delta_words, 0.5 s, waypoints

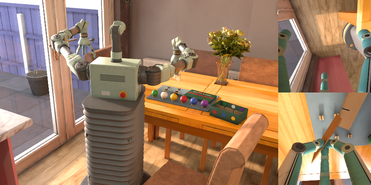R 298 687 2091, 1 100 0, -91 1 -42, 0, tips 0 -9 146, 6 4 146, -6 4 146. L -418 576 2154, 0 100 0, 98 0 -19, 142, tips 0 82 147, 71 -41 147, -71 -41 147. Base. Camera 1619, 1 38 93, 100 -1 0

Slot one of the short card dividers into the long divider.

R right 116 up 10 near 169 cw 24 close 1t500511495i489491492m512491492 L right 1 up 1 near 1 B500500500
